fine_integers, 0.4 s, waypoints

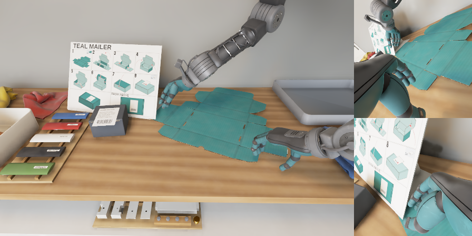R 420 -33 75, 47 41 -78, 47 -86 -17, 23, tips 15 28 124, 21 65 126, 3 66 126, -13 66 122. L 39 175 61, 16 -13 -98, -77 60 -21, 57, tips 15 -11 124, 21 -82 126, 4 -83 125, -12 -83 122. Base. Camera 197 635 471, 20 -81 -55, -97 -24 -1
41989,-3298,7496,-26302,-5893,-8309,2302,1532,2785,12407,2098,6543,12551,341,6631,12563,-1272,6612,12152,3854,17471,6072,-13400,27315,-2910,5679,1495,-1107,12442,2099,-8249,12564,419,-8323,12549,-1217,-8336,12152,0,0,0

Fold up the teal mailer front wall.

41665,-2779,7484,-26468,-10049,-7358,2326,1537,2801,12454,2101,6537,12552,355,6696,12563,-1276,6618,12150,3864,17467,6083,-13399,27316,-2903,5655,1508,-1073,12444,2103,-8273,12565,416,-8334,12545,-1222,-8363,12150,-4,-1,0
